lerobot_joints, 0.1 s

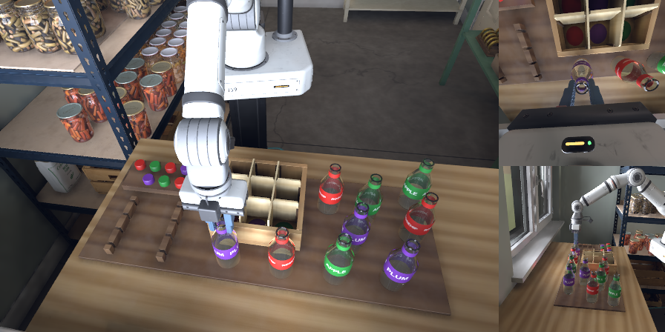R joints 6 48 77 0 55 7, 703 -61 151, 0 1 -100, 22 98 0, 24. Torso joints 536. Camera 1067 11 702, -69 -1 -73, 4 100 -5
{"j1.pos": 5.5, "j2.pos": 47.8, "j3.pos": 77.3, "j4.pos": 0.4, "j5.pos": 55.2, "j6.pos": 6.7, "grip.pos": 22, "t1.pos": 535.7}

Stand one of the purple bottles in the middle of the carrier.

{"j1.pos": 5.5, "j2.pos": 47.6, "j3.pos": 77.2, "j4.pos": 0.4, "j5.pos": 55.4, "j6.pos": 6.7, "grip.pos": 0, "t1.pos": 535.8}
